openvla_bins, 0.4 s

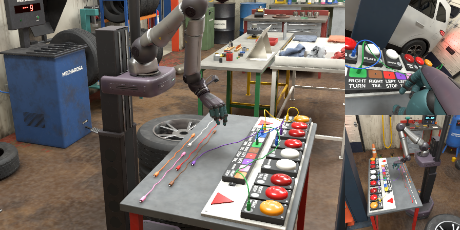R 207 31 1791, 24 95 22, 54 6 -84, 12, tips 15 27 124, 15 66 126, 6 43 74, -10 40 66, -22 39 60. Base. Camera 764, -2 -94 -33

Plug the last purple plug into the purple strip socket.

96 156 107 88 97 155 33 128 128 128 128 128 128 128 128 128 128 128 128 128 128 128 128 128 128
